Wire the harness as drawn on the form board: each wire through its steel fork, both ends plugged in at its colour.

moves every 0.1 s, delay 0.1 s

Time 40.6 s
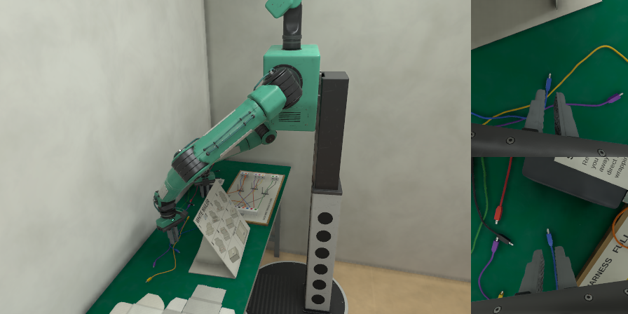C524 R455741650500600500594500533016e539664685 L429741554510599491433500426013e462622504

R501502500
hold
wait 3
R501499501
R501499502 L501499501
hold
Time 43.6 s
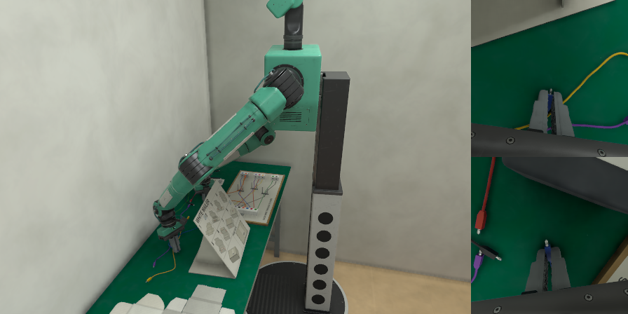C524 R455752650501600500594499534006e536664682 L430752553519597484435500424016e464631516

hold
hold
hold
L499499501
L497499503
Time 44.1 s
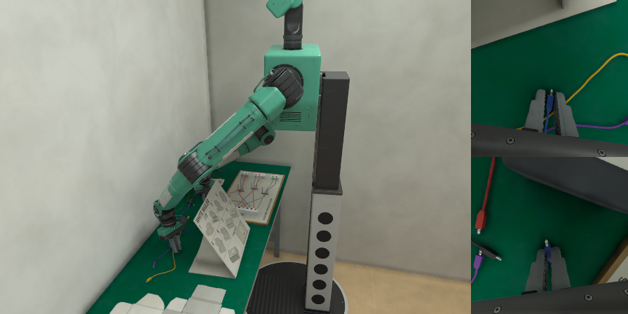C524 R455752650501600500594499534006e536664682 L430752553519597484435500424013e464630515

L496499504
L497500504
L498501502
L499502501
hold
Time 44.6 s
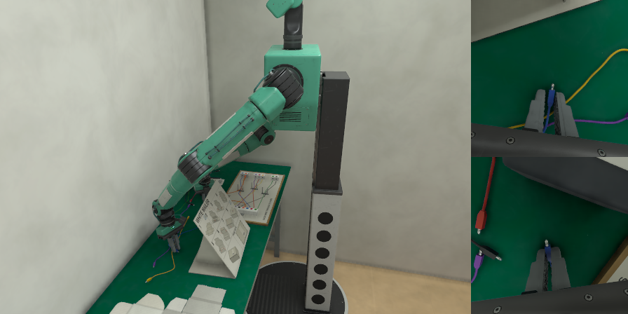C524 R455752650500600500594500534006e536664682 L429752554519597484435500424013e464631518

L500501500
L500501500501500500487
hold
hold
hold
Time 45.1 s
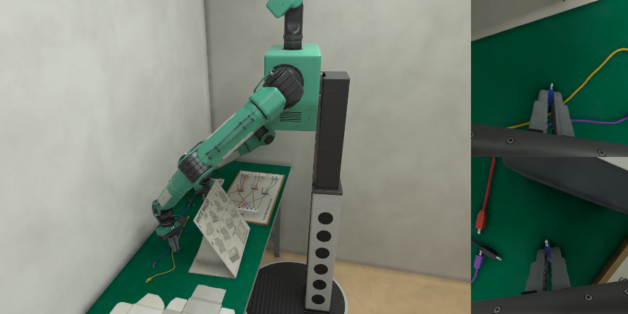C524 R455752650500600500594499534006e536664682 L429752554519597485436501424006e464631518

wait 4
R500500500 L501496501
R500493500 L501489501
R501479500 L501476499
R502466500 L502466500
R504458503 L503459501e490475480
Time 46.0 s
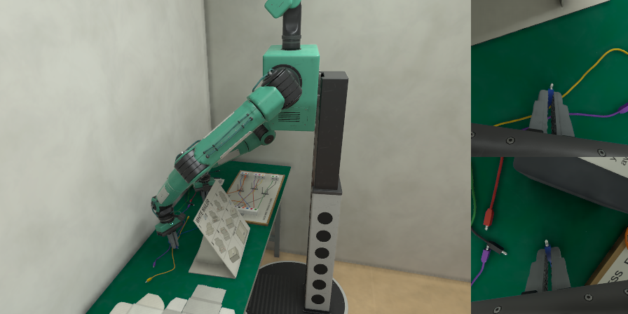C524 R455744650500600500594500534006e538664685 L429743554519597485435501424006e462625510

R505456506 L505458505
R509459515500501499500e510498516 L508459513500502500500
R513464524500502499500 L513464522500505499500
R518471534500502500500 L518470531500506499500
R522476541500503500500 L521476536499507500500
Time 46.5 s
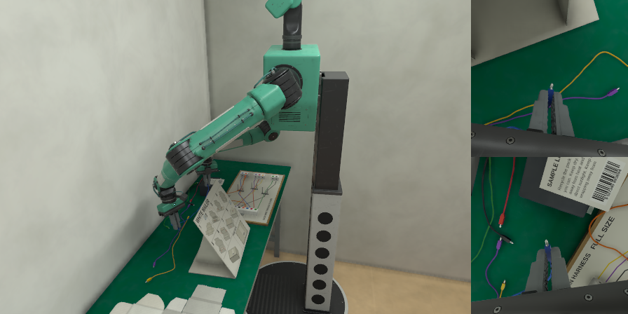C524 R461724660500600501595500532006e547662696 L434723563518597484431501428006e457615505

R524480544500503500500 L523480539499508500500e490495520
R525482545500503499500 L522481540500508500500e490496523
R524482545500503499500 L522482540500508500500e491498525
R523482544500504500500 L522482540500508500500e492499526
R524482544500504500500 L523482540500508500500e493500528
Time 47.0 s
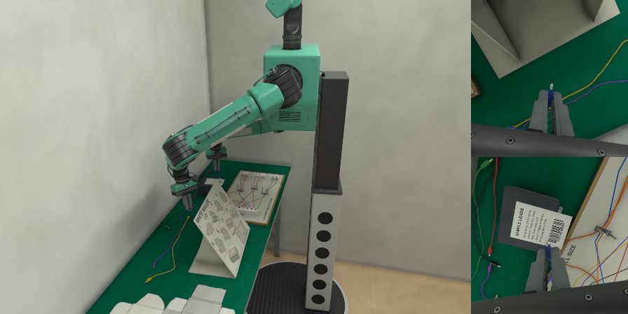C524 R473714684500600500597500526006e562655713 L446713585515597481421500439006e452613516

R525483544500503500500 L524483539500508500500e494500529
R525485544500503500500 L526485538500509500500e495501531
R525488545500504500500 L528488538500510500500e496502533
R525491545501505500500e527480520 L531491536501511500500e498504534
R526494545501505500500e526479517 L534495534501512500500e501505535
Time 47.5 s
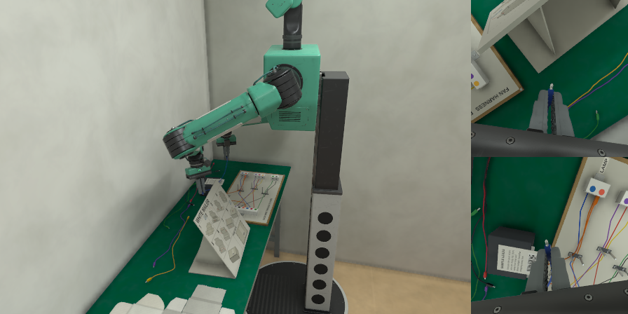C524 R487707708500600500598500519006e578644727 L460706606511597479411500454006e450613533

R526501542500506500500e525480514 L539502530500514500500
R524509539500506500500e522484510 L543510525500515500500
R521519531501506500500 L544519515500515500500
R517526523501506500500 L543526506501515500500
R514530516500506500500 L542531499501515500500
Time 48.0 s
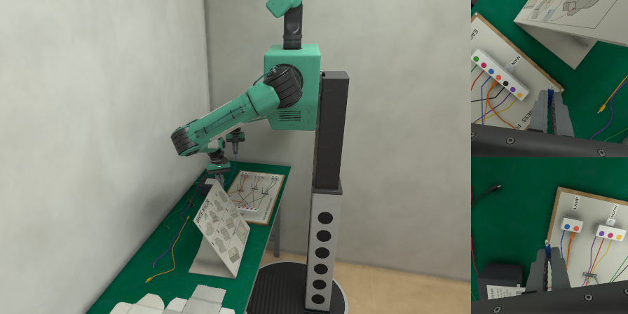C524 R499714728500600500600500508006e589637730 L482714617505597476402500479006e455621549

R513531513500506500500 L540532496500514500500
R511529511501505500500 L536530496500512500500e515518516
R509525509501504500500 L530525497500510500500
R506517506500503501500 L521517497500508500500
R504510503500502501500 L513510497500505500500
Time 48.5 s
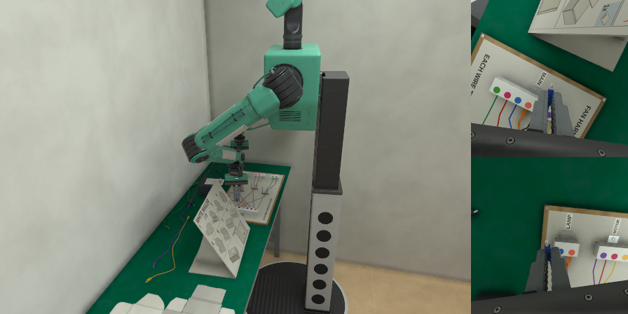C524 R504729733500600500600500499006e590640727 L499728615500597475400500501006e462630556

L506504498
R501500499
hold
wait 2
L501500499
R500498498 L501500498
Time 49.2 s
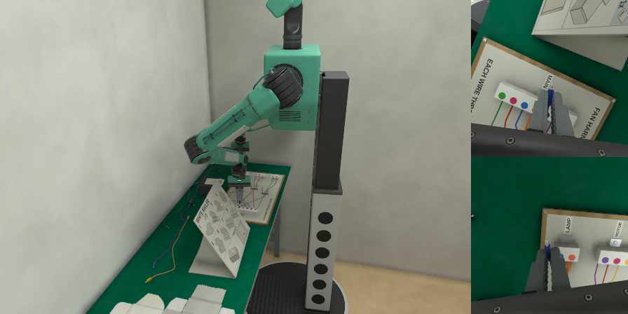C524 R504730734500600500600500498006e590640727 L501729615500597476400500502006e463631556

hold
hold
hold
R501502499 L500503498
R501507499 L500508498
R502513499e496509492 L500514498
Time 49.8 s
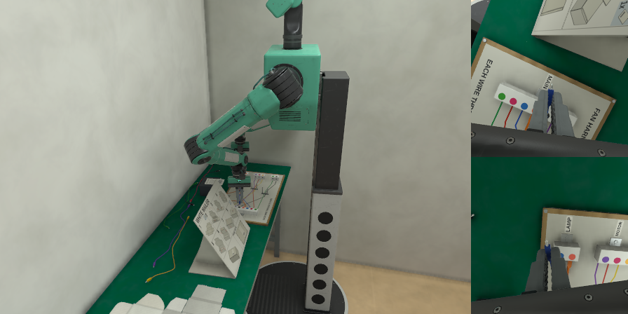C524 R504731733500600500600500498006e590641726 L501731614500597476400500502006e464632556

R502518499501501500500 L500519498501501500500
R502520499 L500521498
R501519500 L500520499
R501515499 L501515499500500501500
R501509498 L502510500
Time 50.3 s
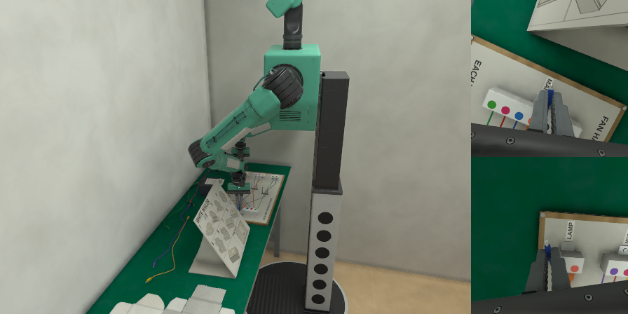C524 R504741733500600500600500497006e587645722 L500741614500597476400500503006e468637557

R501503495500502500500 L504504504500502500500
R501500489500504500500 L507501509500504500500e504500514
R501499478500508500500 L514500519500508500500
R501500469500511500500 L519499529500511500500e517508527
R501500466500513500500 L522499533500512500500e525516522
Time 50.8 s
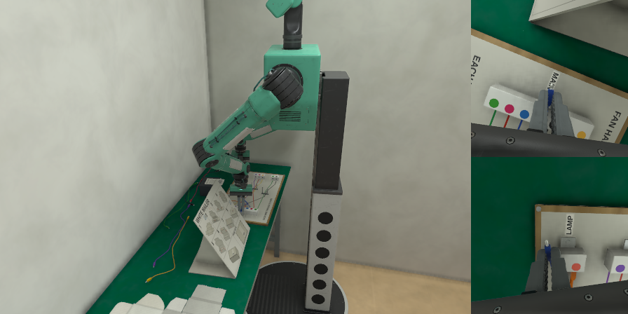C524 R505743727500600500599500489006e588649717 L505743621497597476401500512006e473639565

R501499467500512500500 L521499531501512501500e528518517
R501502475500509500500 L516502521501510501500e522513514
R501506485500506500500 L509506512501506500500
R501509495 L503509503
R501509501 L501510498500501500500e509507498
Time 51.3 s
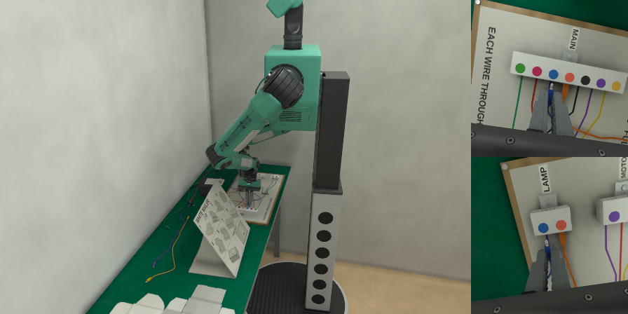C524 R505745714500600500596500472006e589653710 L513745633493597477404500528006e483645572

R501506501 L500506497e507507497
hold
hold
hold
R501499503 L500500497
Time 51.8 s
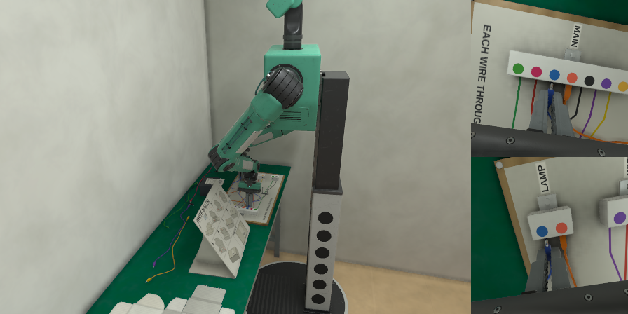C524 R505747715500600500596500472006e589653710 L512747632493597477404500529006e485647571

R502499507 L499500495500499500500
R503498509 L499500492499499500500
R503499510501500500500 L498499489
R504499512 L497500487498500501500
R504499512503500500500 L497500486497500501500
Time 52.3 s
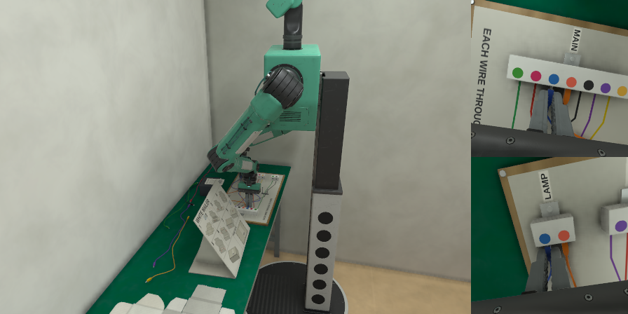C524 R505747718500600500596500472006e589652711 L512747630493597478404500528006e483647568

R504499509 L498500490
R504499509503500499500
hold
hold
R503499507 L499500492
R502499505 L499500494
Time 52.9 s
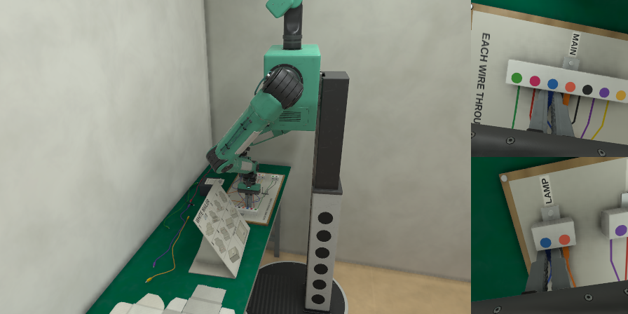C524 R505747718500600499596500472006e589652711 L512747629493597478404500529006e483647568

R502499503 L500500496
R501499501502500500510 L500500498497500501510
R501499500502500500507 L501500498498500500507
R501499499
hold
